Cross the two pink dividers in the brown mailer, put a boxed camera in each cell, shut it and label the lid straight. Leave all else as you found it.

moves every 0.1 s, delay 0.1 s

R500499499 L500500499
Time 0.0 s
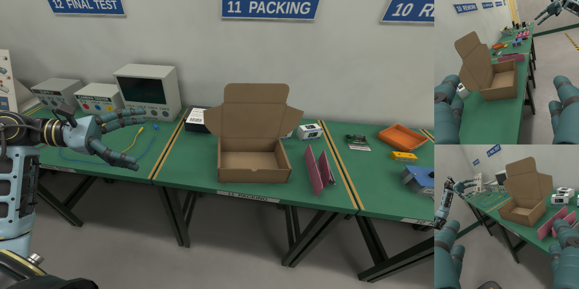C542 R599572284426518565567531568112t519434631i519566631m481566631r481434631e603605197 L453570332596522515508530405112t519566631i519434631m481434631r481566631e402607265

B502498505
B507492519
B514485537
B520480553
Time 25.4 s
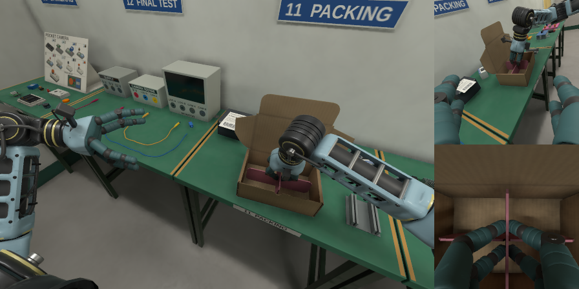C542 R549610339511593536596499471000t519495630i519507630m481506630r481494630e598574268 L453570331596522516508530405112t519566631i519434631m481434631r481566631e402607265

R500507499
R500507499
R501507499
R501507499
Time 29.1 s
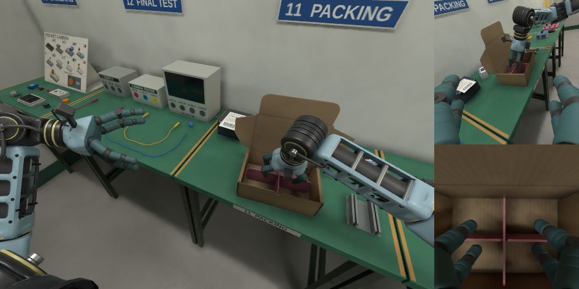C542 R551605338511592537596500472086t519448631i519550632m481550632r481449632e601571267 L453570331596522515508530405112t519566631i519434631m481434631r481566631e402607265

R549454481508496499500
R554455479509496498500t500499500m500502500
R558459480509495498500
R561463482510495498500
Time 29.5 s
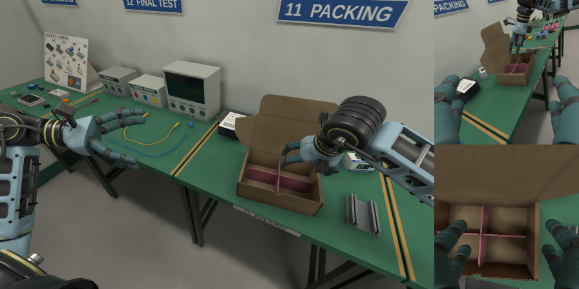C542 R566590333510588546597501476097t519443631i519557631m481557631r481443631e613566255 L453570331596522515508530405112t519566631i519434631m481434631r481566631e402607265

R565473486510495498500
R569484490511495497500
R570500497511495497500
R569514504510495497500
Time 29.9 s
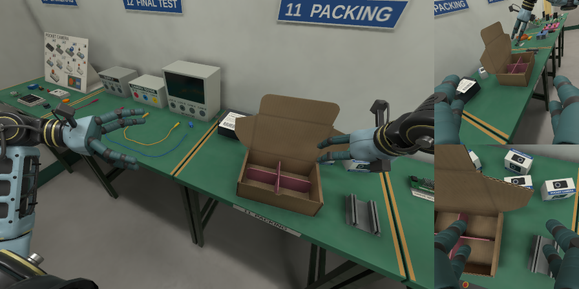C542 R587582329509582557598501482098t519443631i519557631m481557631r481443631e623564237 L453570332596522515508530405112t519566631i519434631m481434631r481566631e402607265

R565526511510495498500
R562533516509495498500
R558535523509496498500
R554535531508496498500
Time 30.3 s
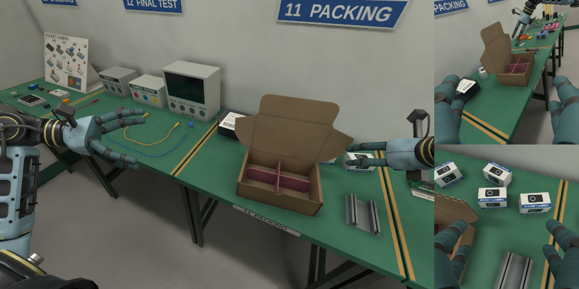C542 R608590334507576565599501489098t519443631i519557631m481557631r481443631e625566226 L453570332596522515508530405112t519566631i519434631m481434631r481566631e402607265

R546531542
R538527551504499499500
R528525555
R519525552
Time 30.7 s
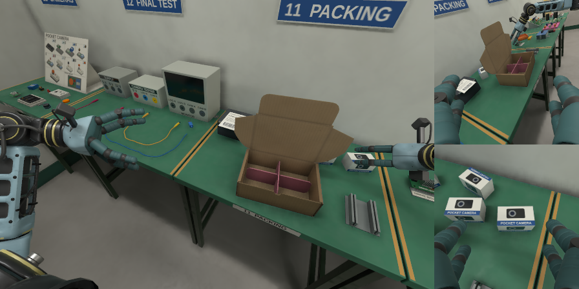C542 R623599347505572570600501492098t519443631i519557631m481557631r481443631e622571235 L453570332596522516508530405112t519566631i519434631m481434631r481566631e402607265

R510523540
R504520526
R500513513
hold
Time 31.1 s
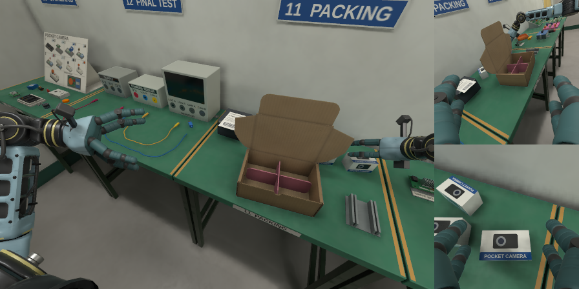C542 R628607360506571570600501492098t519443631i519557631m481557631r481443631e617574245 L453570331596522516508530405112t519566631i519434631m481434631r481566631e402607265

hold
hold
hold
R499500499
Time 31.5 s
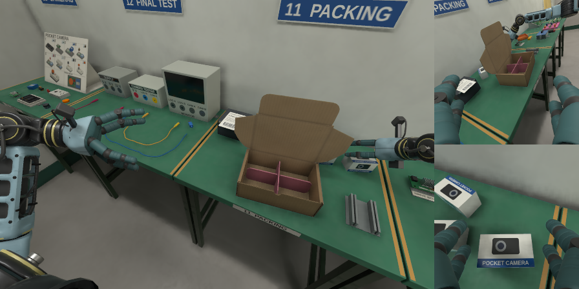C542 R627608361506571570600500491098t519443631i519557631m481557631r481443631e617574246 L453570331596522516508530405112t519566631i519434631m481434631r481566631e402607265

hold
hold
R499500499
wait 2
R499503499t500502501i500496501m500496501r500504501
R499507499t500510501i500484502m500484502r500516502
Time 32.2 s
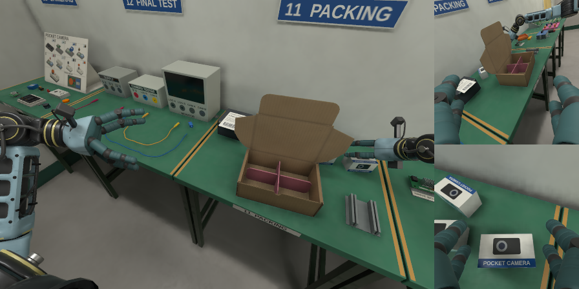C542 R627608361506571570600500491097t519443631i519556631m481556631r481443631e617574246 L453570331596522516508530405112t519566631i519434631m481434631r481566631e402607265

R499511499t500503500i500495501m500495501r500505501
R499512499500501500500t500511501i500483501m500483501r500517501
Rt500497499i500506498m500506498r500495498
Rm500507498r500493498
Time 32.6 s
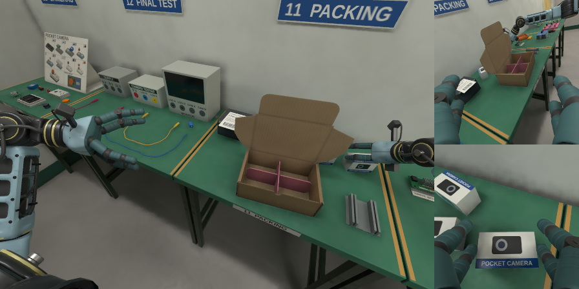C542 R627611361506571570600500491076t519452632i519544633m481548633r481453633e616575246 L453570331596522516508530405112t519566631i519434631m481434631r481566631e402607265

Rm500508498r500492498
Rm500504499r500496499
Ri500502500m500501500r500499500
Rm500499500
hold
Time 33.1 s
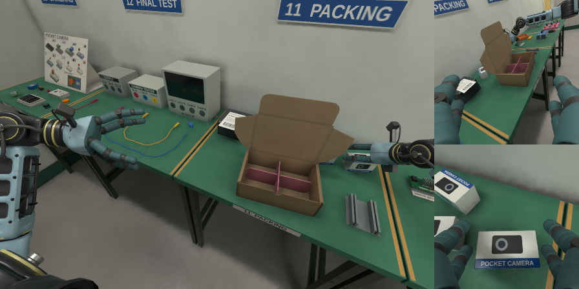C542 R627612361507571570600500490091t519446631i519554631m481554631r481446631e616576246 L453570331596522515508530405112t519566631i519434631m481434631r481566631e402607265

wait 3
Rm500487501r500512501
hold
Rm500489501r500511501
Rm500487500r500510500
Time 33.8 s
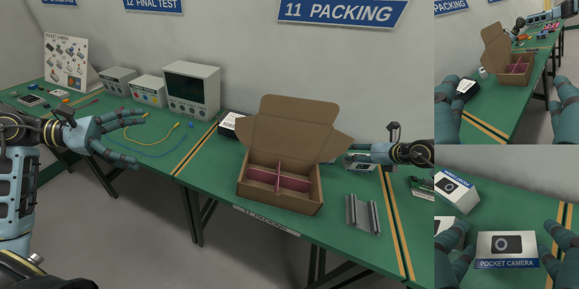C542 R627612361507571570600500490091t519446631i519554631m481546632r481453632e616576246 L453570331596522516508530405112t519566631i519434631m481434631r481566631e402607265

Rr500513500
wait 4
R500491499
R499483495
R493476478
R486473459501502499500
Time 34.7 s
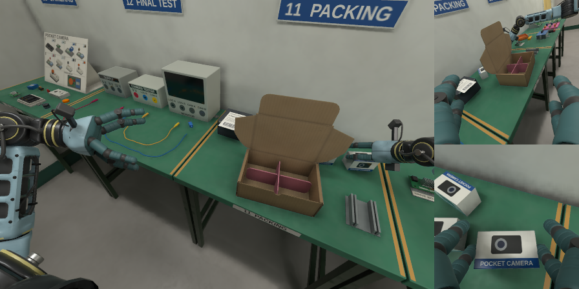C542 R626608359507571570600500490091t519446631i519554631m481546632r481453632e617574244 L453570331596522515508530405112t519566631i519434631m481434631r481566631e402607264

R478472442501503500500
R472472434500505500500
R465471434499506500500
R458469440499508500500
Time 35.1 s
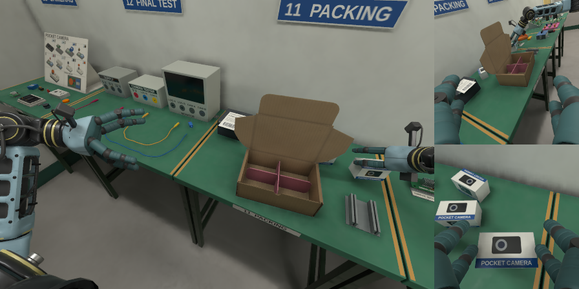C542 R618599340511570571599500485091t519446631i519554631m481541632r481459632e624570226 L453570331596522515508530405112t519566631i519434631m481434631r481566631e402607265

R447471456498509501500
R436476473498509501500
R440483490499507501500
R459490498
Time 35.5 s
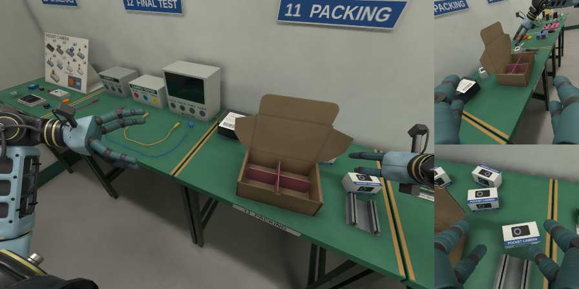C542 R600591329517571569597500476091t519446631i519554631m481535632r481465632e625568225 L453570332596522515508530405112t519566631i519434631m481434631r481566631e402607265

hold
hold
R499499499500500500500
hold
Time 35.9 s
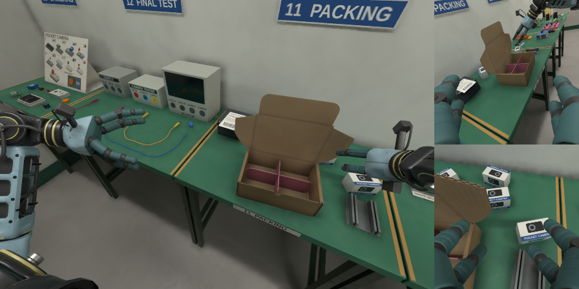C542 R595590329518571568597500474091t519446631i519554631m481535632r481465632e624569229 L453570332596522516508530405112t519566631i519434631m481434631r481566631e402607265

hold
R503501499500499500500t500504500i500496500m500511500r500490500
R507503498501498500500t500496500i500503500m500522499r500478499
R515508497501495500500
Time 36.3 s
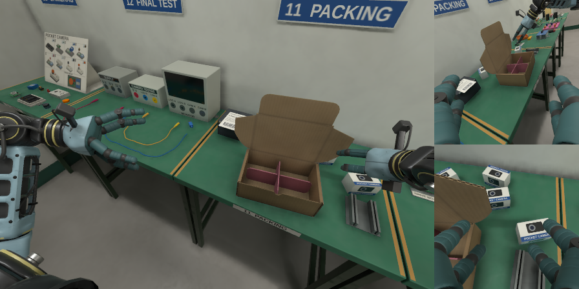C542 R596590330518571568597500475089t519447631i519553631m481544632r481456632e625569228 L453570332596522515508530405112t519566631i519434631m481434631r481566631e402607265

R522513496500493500500t500496500m500513499
R531519498500490500500
R537523502500489500500
R539524510500490500500
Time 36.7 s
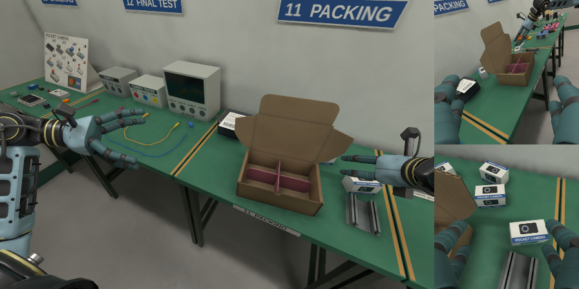C542 R604596330511571570599500485097t519443631i519556631m481556631r481444631e626568220 L453570332596522515508530405112t519566631i519434631m481434631r481566631e402607265

R537524517500493500500
R528524520501496500500
R518523519501498500500
R509519514
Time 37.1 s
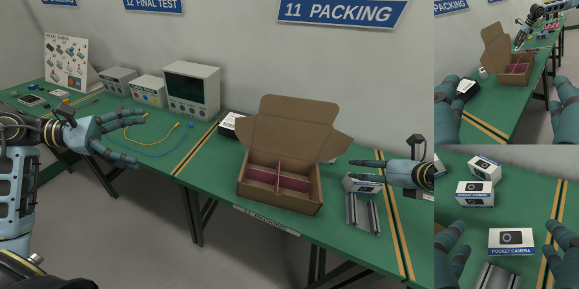C542 R614604336506571570600500492097t519443631i519556631m481557631r481443631e625570221 L453570332596522516508530405112t519566631i519434631m481434631r481566631e402607265

R503514509
R501508505
hold
hold
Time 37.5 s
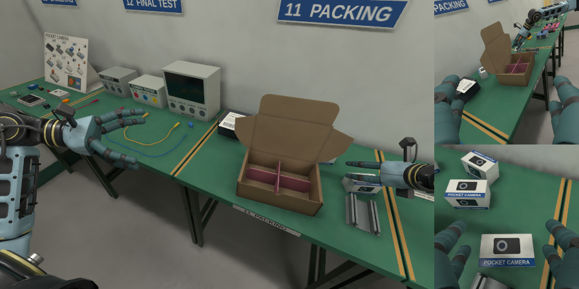C542 R615608338506571571600500492097t519443631i519556631m481557631r481443631e625572224 L453570332596522516508530405112t519566631i519434631m481434631r481566631e402607265

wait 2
R499503499t500503501i500496501m500495501r500505501
R499508499t500510501i500485502m500484502r500516502
R500512499t500504500i500494501m500494501r500507501
R500513499t500511501i500483501m500483501r500517501
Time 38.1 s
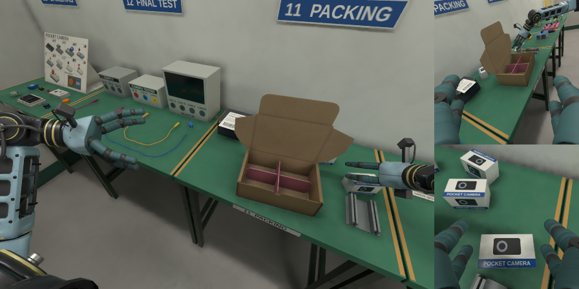C542 R615609338506571571600500492084t519449632i519549633m481548632r481452632e624572224 L453570332596522516508530405112t519566631i519434631m481434631r481566631e402607265

Rt500497499i500506498m500507498r500493498
Rm500508498r500492498
R500505499m500508498r500491498
Rm500504499r500496499
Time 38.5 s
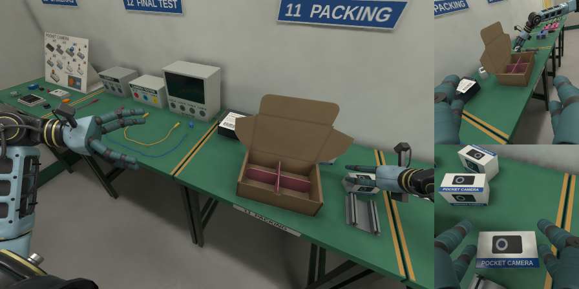C542 R615612338506571571600500492086t519448631i519551631m481552631r481448631e624573224 L453570332596522516508530405112t519566631i519434631m481434631r481566631e402607265

Rt500499500i500502500m500501500r500499500
Rm500499500
Rm500487501r500513501
Rm500487502r500513502
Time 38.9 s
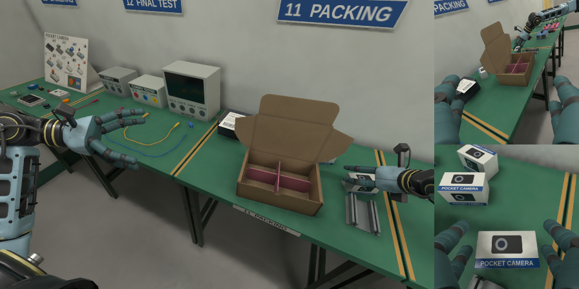C542 R615612338506571571600500492091t519447631i519554631m481554631r481446631e624573224 L453570332596522516508530405112t519566631i519434631m481434631r481566631e402607265

Rm500488501r500512501
Rm500488500r500511500
Rm500487500r500513500
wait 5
R500495499
R500490499
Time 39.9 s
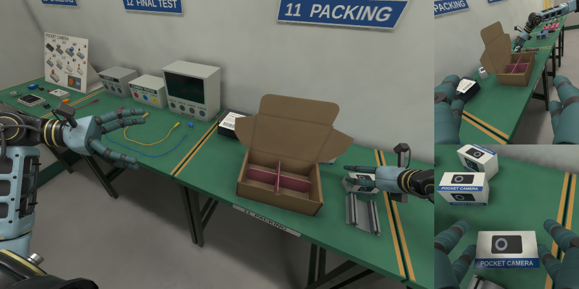C542 R615612338506571571600500492091t519447631i519554631m481547632r481453632e624573224 L453570332596522516508530405112t519566631i519434631m481434631r481566631e402607265

R500485499
R500484499
R500488499
hold
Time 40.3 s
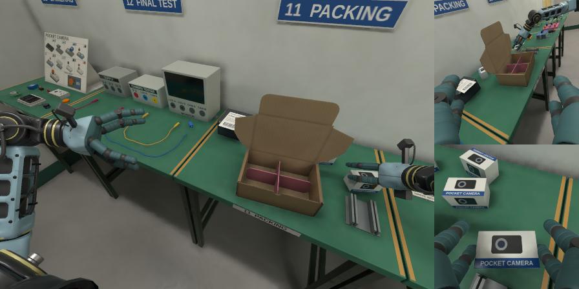C542 R615608338506571571600500492091t519447631i519554631m481547632r481453632e625572224 L453570332596522516508530405112t519566631i519434631m481434631r481566631e402607265

hold
hold
hold
R499491499
R498481496
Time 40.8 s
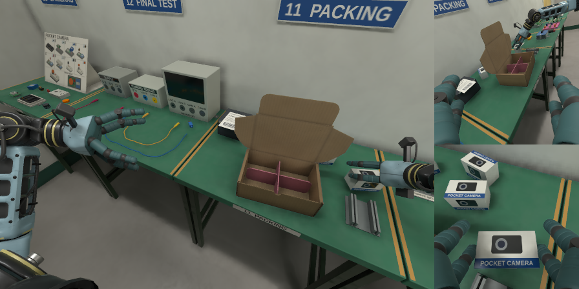C542 R615607338506571571600500492091t519447631i519554631m481547632r481453632e624572224 L453570332596522515508530405112t519566631i519434631m481434631r481566631e402607265

R490469485498504500500
R479461473497507500500
R462460471497510500500
R446463477497512500500
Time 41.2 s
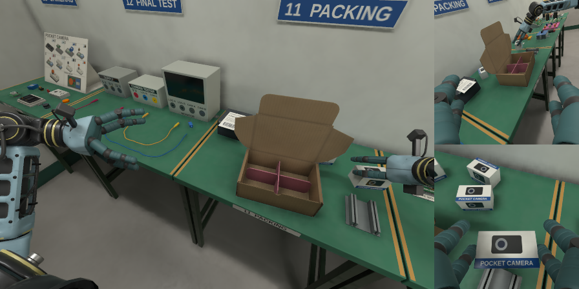C542 R610596332510572569599500486091t519447631i519554631m481547632r481453632e625568222 L453570332596522515508530405112t519566631i519434631m481434631r481566631e402607265

R433473493498511500500
R426482508499509500500
R423490520501507500500e476512569
R423495526502505500500
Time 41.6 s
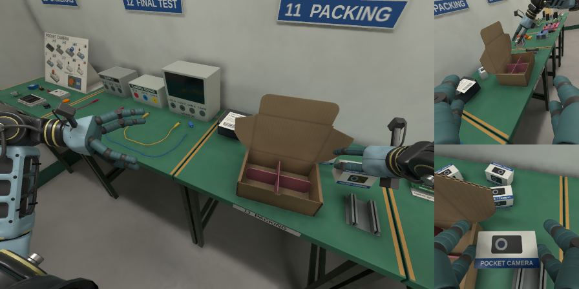C542 R588589332518573566597500475091t519447631i519554631m481547632r481453632e621571237 L453570332596522516508530405112t519566631i519434631m481434631r481566631e402607265

R426497528503504500500
R431499527503503499500
R448504521
R467509514502501500500
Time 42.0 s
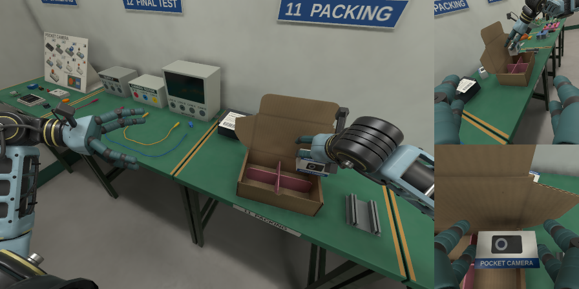C542 R565589342521571567596499471091t519447631i519554631m481547632r481453632e609573257 L453570331596522516508530405112t519566631i519434631m481434631r481566631e402607265

R485509507
hold
hold
R500500499500500500500
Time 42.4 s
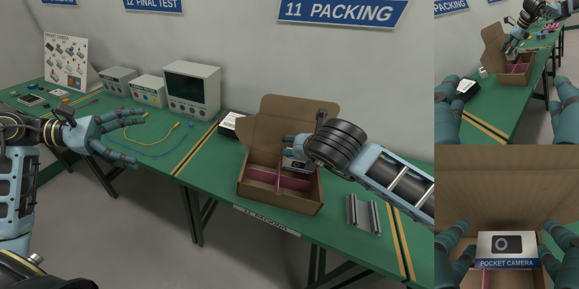C542 R561591344521571567595500470091t519447631i519554631m481547632r481453632e607574260 L453570331596522516508530405112t519566631i519434631m481434631r481566631e402607265

hold
hold
R502507498
R502516498
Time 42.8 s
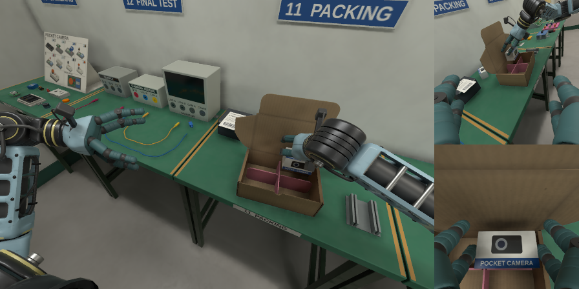C542 R561592344521571567595500470091t519447631i519554631m481547632r481453632e607574260 L453570331596522515508530405112t519566631i519434631m481434631r481566631e402607265

R502527498
R501532498
R501532498
R501527498
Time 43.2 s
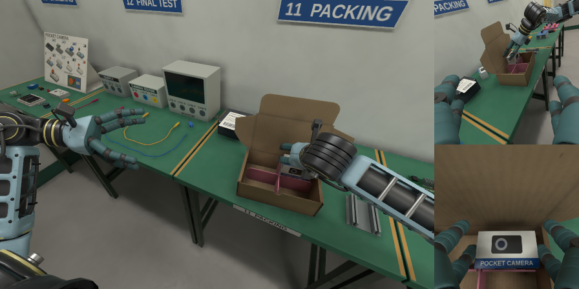C542 R562601344521571567595500470091t519447631i519554631m481547632r481453632e607578258 L453570331596522515508530405112t519566631i519434631m481434631r481566631e402607265

R501518498
hold
hold
hold
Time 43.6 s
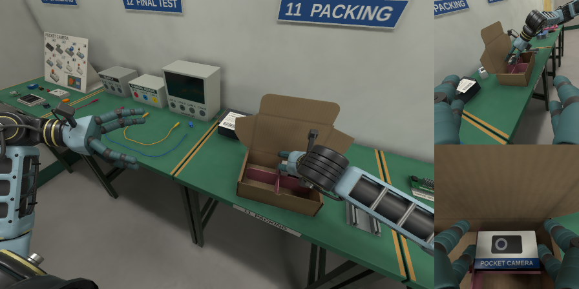C542 R562606343521571567595500470091t519447631i519554631m481547632r481453632e607580257 L453570331596522515508530405112t519566631i519434631m481434631r481566631e402607265

hold
Rm500506500r500494500
Rm500507500r500493500
Rm500509499r500491499
R500500499m500504499r500495499
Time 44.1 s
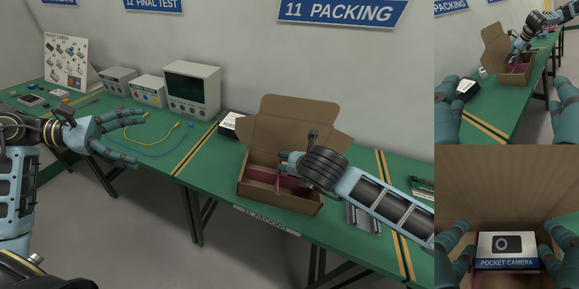C542 R562606343521571567595500470091t519447631i519554631m481552632r481449632e607580257 L453570331596522515508530405112t519566631i519434631m481434631r481566631e402607265

Rm500500499r500500499
Rm500497500r500503500
hold
Rm500499500
hold
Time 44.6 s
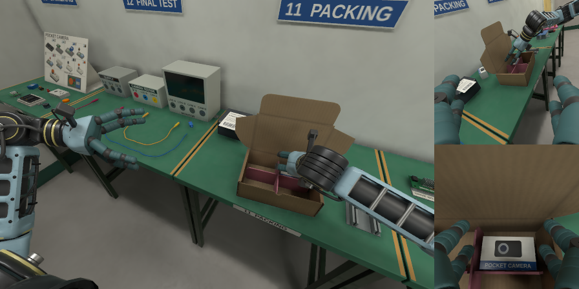C542 R562606344521571567595500470091t519447631i519554631m481552631r481448631e607580257 L453570331596522515508530405112t519566631i519434631m481434631r481566631e402607265

hold
R500491498t500496500i500503500m500506500r500495500
R500482496
R506468489
R514458481
R529453471
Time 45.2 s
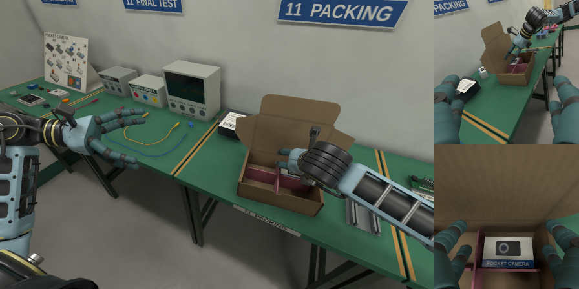C542 R562600342521571567595500470097t519443631i519556631m481557631r481444631e609576256 L453570331596522515508530405112t519566631i519434631m481434631r481566631e402607265

R540455463
R548457458
R552458456499501500500
R555458460
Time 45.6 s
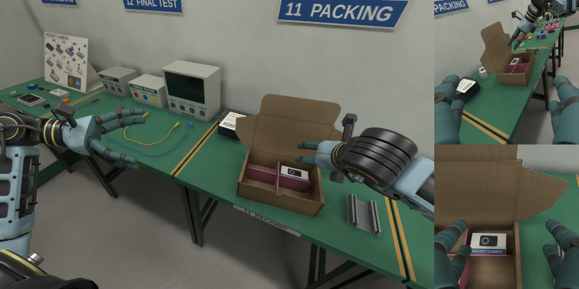C542 R575585331521571568595500470098t519443631i519557631m481557631r481444631e619570244 L453570331596522515508530405112t519566631i519434631m481434631r481566631e402607265

R556458469
R556461492
R553465517
R544475543
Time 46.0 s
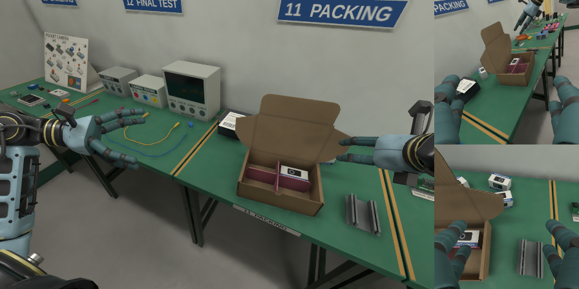C542 R593572323521571567595500470098t519443631i519557631m481557631r481444631e624563232 L453570332596522515508530405112t519566631i519434631m481434631r481566631e402607265

R534484560
R525491570
R519495570501500499500
R512497551
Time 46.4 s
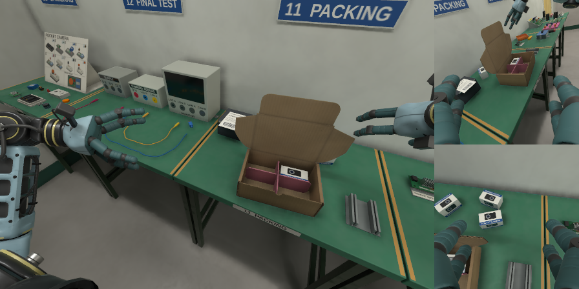C542 R604567342521572566595500470098t519443631i519557631m481557631r481444631e619562246 L453570332596522516508530405112t519566631i519434631m481434631r481566631e402607265

R505500526
R500501502
R496502488
R496501486
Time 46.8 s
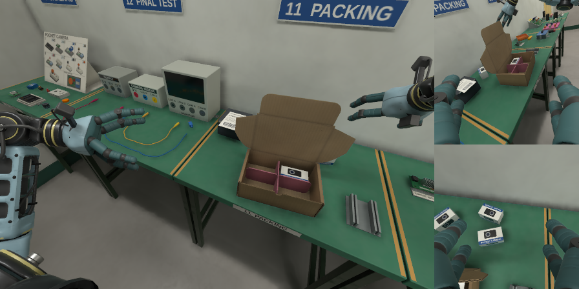C542 R606567351521571567595500470098t519443631i519557631m481557631r481444631e617562249 L453570331596522516508530405112t519566631i519434631m481434631r481566631e402607265

hold
R499500496
hold
hold
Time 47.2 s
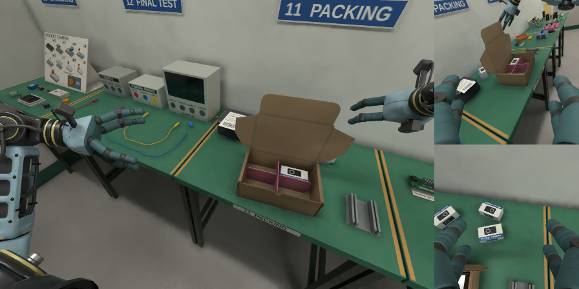C542 R605567348522571567595500470098t519443631i519557631m481557631r481444631e618563248 L453570331596522515508530405112t519566631i519434631m481434631r481566631e402607265

hold
B504498500
B514494500
B528487499
B539482499
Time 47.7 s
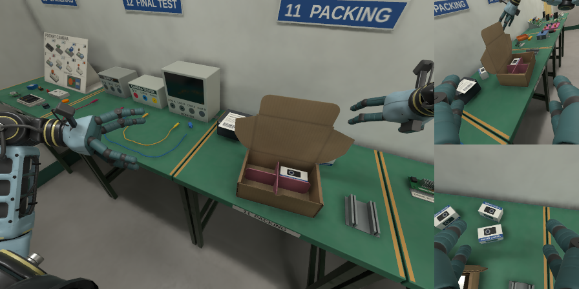C542 R606566349522571567595499470098t519443631i519557631m481557631r481444631e621563251 L453570332596522516509530405112t519566631i519434631m481434631r481566631e405607268

B545479499
B543480499
B535484499
B521490500
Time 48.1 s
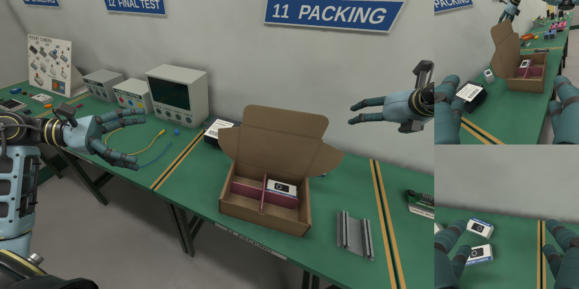C542 R605568348521572567595500470098t519443631i519557631m481557631r481444631e618562248 L453570331596523515508529405112t519566631i519434631m481434631r481566631e402607265

hold
hold
hold
hold
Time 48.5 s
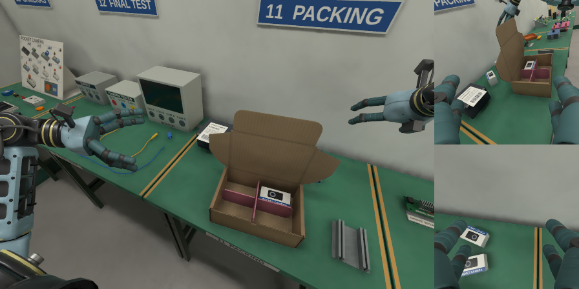C542 R605566348522571567595500470098t519443631i519557631m481557631r481444631e618563248 L453569331596522516508530405112t519566631i519434631m481434631r481566631e402607265

hold
hold
hold
hold
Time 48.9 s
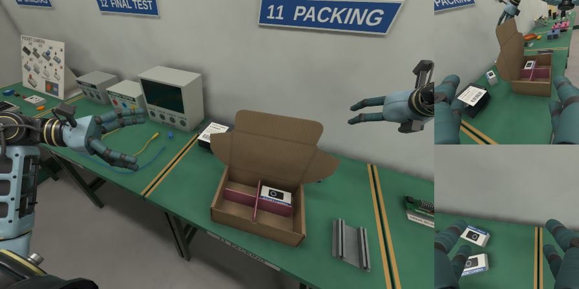C542 R605567348521571567595500470098t519443631i519557631m481557631r481444631e618563248 L453570331596522515508530405112t519566631i519434631m481434631r481566631e402607265

hold
hold
R497505504499502501500
R492510509498504501500
